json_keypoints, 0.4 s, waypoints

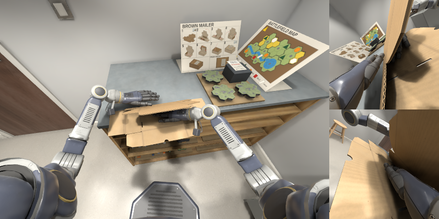R 460 2 805, 9 33 -94, 24 91 35, 29, tips 56 104 74, 27 143 98, 4 153 102, -18 144 98, -40 123 85. L 529 151 840, 14 -33 -93, -35 87 -36, 29, tips 56 -104 74, 27 -144 96, 5 -153 102, -18 -145 97, -40 -123 85. Base. Head 3 51. Camera 107 5 1366, 62 4 -78, 6 -100 0
{"right": {"points": [448.3, -38.0, 918.1, 453.7, -20.2, 797.0, 465.4, 24.3, 814.0], "thumb": [55.8, 103.8, 74.4], "index": [26.7, 142.8, 98.0], "middle": [4.3, 153.1, 102.1], "ring": [-17.6, 143.8, 98.3], "little": [-39.6, 123.0, 84.9]}, "left": {"points": [512.9, 190.3, 951.7, 520.5, 172.1, 830.7, 537.9, 129.3, 848.4], "thumb": [56.0, -104.0, 74.0], "index": [27.0, -143.6, 96.4], "middle": [4.6, -153.3, 102.2], "ring": [-18.0, -145.3, 97.2], "little": [-40.2, -122.7, 85.4]}, "base": [0.0, 0.0, 0.000], "head": [0.060, 0.898]}

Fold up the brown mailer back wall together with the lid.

{"right": {"points": [449.7, -35.8, 912.8, 453.5, -21.2, 791.6, 464.8, 21.1, 805.8], "thumb": [55.9, 104.2, 74.5], "index": [26.7, 143.9, 93.9], "middle": [3.4, 145.9, 109.4], "ring": [-18.6, 143.1, 100.4], "little": [-40.4, 122.3, 85.0]}, "left": {"points": [521.3, 200.8, 951.6, 529.6, 182.5, 830.6, 547.6, 138.1, 849.5], "thumb": [59.6, -102.0, 75.4], "index": [27.0, -144.1, 96.8], "middle": [4.6, -153.1, 102.3], "ring": [-17.6, -144.9, 97.7], "little": [-40.3, -122.7, 85.4]}, "base": [0.1, -0.1, 0.000]}
